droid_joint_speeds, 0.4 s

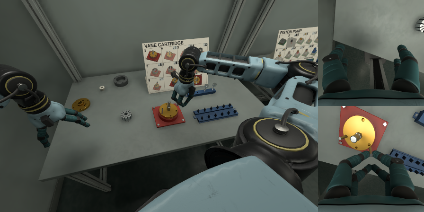R joints 74 88 -76 121 -92 88 -55, 381 -368 133, 0 0 -100, -3 -100 0, 2, tips 19 -9 130, 19 9 131, -19 7 130, -19 -4 131. L joints 96 30 -92 91 -85 90 -29, 495 96 176, 0 0 -100, 0 -100 0, 112, tips 19 66 131, 19 -66 131, -19 -66 131, -19 66 131. Torso joints 680. Base. Camera 116 -46 576, 53 -38 -76, -58 -81 0

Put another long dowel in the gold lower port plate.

[-0.11, -0.01, -0.06, -0.01, -0.09, -0.15, -0.03, 1.00, 0.000, 0.000, 0.000, 0.000, 0.000, 0.000, 0.000, 0.000, 0.000, 0.000, 0.000, 0.000, 0.00, 0.01, 0.00, 0.01, 0.00, 0.00, 0.00, 0.00, 0.000, 0.000, 0.000, 0.000, 0.000, 0.000, 0.000, 0.000, 0.000, 0.000, 0.000, 0.000, 0.000, 0.000, 0.000, 0.000]
